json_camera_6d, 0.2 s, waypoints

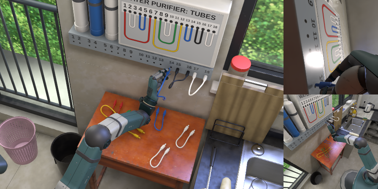R 117 -99 1664, 76 -60 25, -30 -66 -69, 2, tips 15 35 125, 16 59 126, 7 45 62. Base. Camera 1649, 4 -63 -78
{"arm": {"position": [0.117, -0.099, 1.664], "rotation": [-0.577, -0.455, 0.678, -0.296, -0.658, -0.692], "gripper": 0.002, "thumb": [0.015, 0.035, 0.125], "index": [0.016, 0.059, 0.126], "middle": [0.007, 0.045, 0.062]}, "base": [0.000, 0.000, 0.000]}

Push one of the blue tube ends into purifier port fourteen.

{"arm": {"position": [0.117, -0.099, 1.664], "rotation": [-0.578, -0.453, 0.679, -0.297, -0.659, -0.692], "gripper": 0.000, "thumb": [0.017, 0.048, 0.121], "index": [0.018, 0.045, 0.122], "middle": [0.007, 0.045, 0.062]}, "base": [0.000, 0.000, 0.000]}
